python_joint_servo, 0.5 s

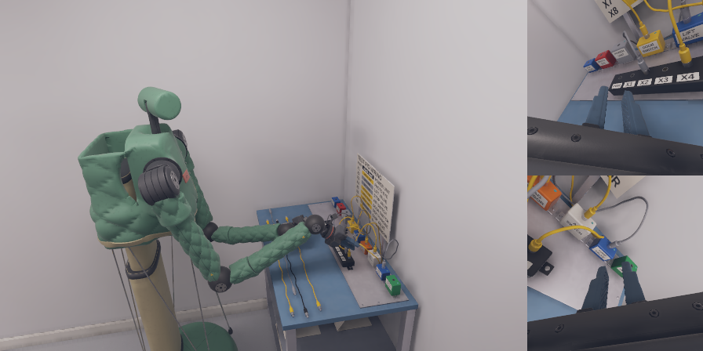R joints 15 -2 0 107 -14 -66 -59, 865 -268 175, 81 -19 -55, 43 -44 79, 20. L joints 9 -3 -33 100 -66 -77 17, 757 42 115, 78 57 -26, 22 -64 -74, 21. Torso joints 906. Base. Camera 361 -1460 1135, 9 90 -42, 99 -13 -7
right.servo_j([0.260, -0.035, -0.003, 1.868, -0.246, -1.156, -1.022])
right.gripper.move(0.020)
left.servo_j([0.157, -0.048, -0.580, 1.739, -1.159, -1.335, 0.293])
left.gripper.move(0.021)
torso.move(0.906)
base.move(0.000, 0.000, 0.000)

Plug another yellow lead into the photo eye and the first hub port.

right.servo_j([0.211, -0.013, -0.085, 1.921, -0.574, -1.335, -1.090])
left.servo_j([0.175, -0.068, -0.554, 1.713, -1.282, -1.605, -0.150])
